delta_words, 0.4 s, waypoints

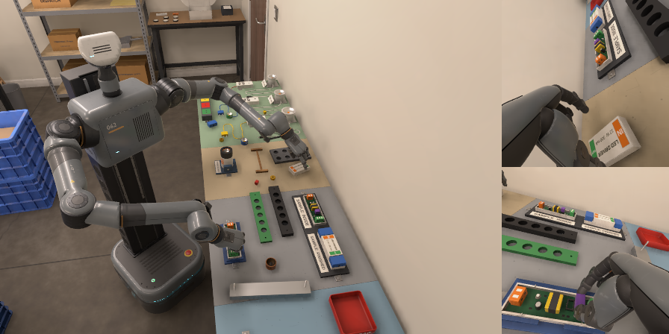R -60 993 723, -6 94 35, 99 9 -9, 4, tips 16 31 123, 25 60 125, 6 44 64, -13 42 57. L 235 979 1177, 32 93 17, -59 6 80, 53, tips 16 1 123, 28 -93 125, 6 -44 75, -13 -40 67. Base. Camera 1050, 0 65 76, 100 0 0

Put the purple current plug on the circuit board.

R left 1 down 4 away 1 tipaway 0 close 4t503512496i499488496m500500500r500499500 L right 0 close 1t500500500i500500500m500500500r500500500 B500500500
